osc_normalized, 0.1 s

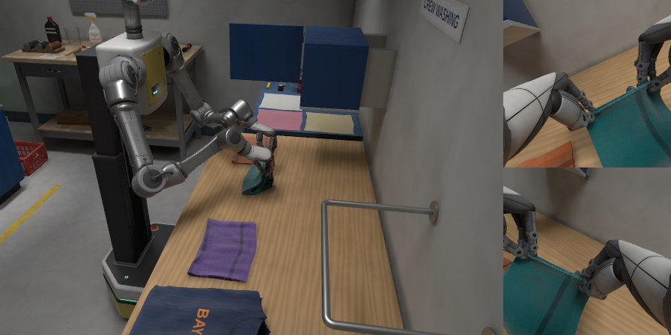R 604 -119 919, 14 29 -95, 98 10 17, 0, tips 16 35 134, 25 52 135, 9 52 136, -11 51 131. L 597 21 918, 16 -27 -95, -99 0 -17, 0, tips 17 -39 134, 25 -52 135, 2 -52 135, -12 -50 131. Base. Camera 752 -1504 1749, -13 85 -51, 99 15 1

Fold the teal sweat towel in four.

[0.006, -0.013, 0.044, 0.005, -0.013, 0.000, 1.00, 0.000, 0.000, 0.000, 0.000, 0.000, 0.000, 0.000, 0.000, 0.000, 0.000, 0.000, 0.000, -0.001, -0.013, 0.047, 0.006, -0.012, 0.000, 1.00, 0.000, 0.000, 0.000, 0.000, 0.000, 0.000, 0.000, 0.000, 0.000, 0.000, 0.000, 0.000, 0.000, 0.000, 0.000]
